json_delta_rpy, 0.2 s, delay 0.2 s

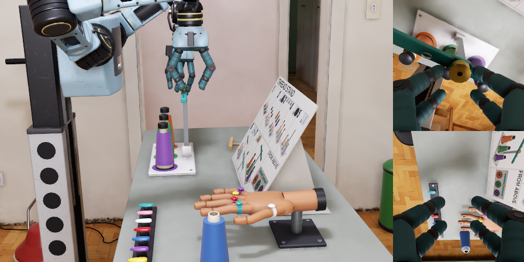R 338 -419 309, 0 0 -100, 100 -2 0, 32, tips 18 -24 131, 19 24 131, -19 24 131, -19 -24 131. L 309 -76 241, -9 -3 -99, 40 -92 -1, 34, tips 18 25 131, 19 -25 131, -19 -25 131, -19 24 131. Base. Camera 307 -1563 510, 3 96 -27, 100 -4 -3

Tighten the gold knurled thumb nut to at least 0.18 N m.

{"right": {"grip": 0.28}, "left": {"position": {"x": 1.0, "y": -0.5, "z": 0.9}, "grip": 0.08, "thumb": {"thumb_x": 0.0, "thumb_y": 3.0, "thumb_z": 0.1}, "index": {"index_x": 0.0, "index_y": -4.5, "index_z": 0.1}, "middle": {"middle_x": 0.0, "middle_y": -4.2, "middle_z": 0.1}, "ring": {"ring_x": 0.0, "ring_y": 4.5, "ring_z": 0.1}}}
